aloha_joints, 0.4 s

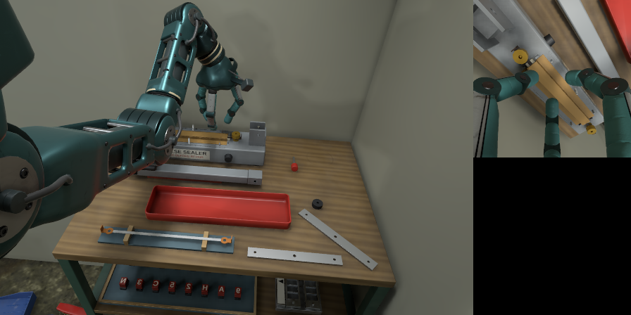R joints 12 55 70 -35 -104 -136, 610 -173 128, -7 1 -100, -31 95 4, 39, tips 0 -28 153, 24 14 152, -24 14 152. Torso joints 590. Base. Camera -88 -204 574, 78 -3 -63, 0 -100 4
[0.205, 0.967, 1.215, -0.612, -1.809, -2.375, 0.26, 0.000, -0.028, 0.153, 0.024, 0.014, 0.152, -0.024, 0.014, 0.152, 0.590, 0.000, 0.000, 0.000]

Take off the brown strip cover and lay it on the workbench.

[0.086, 1.026, 1.048, -0.596, -1.720, -2.318, 0.27, 0.000, -0.028, 0.152, 0.024, 0.014, 0.152, -0.024, 0.014, 0.152, 0.590, 0.000, 0.000, 0.000]
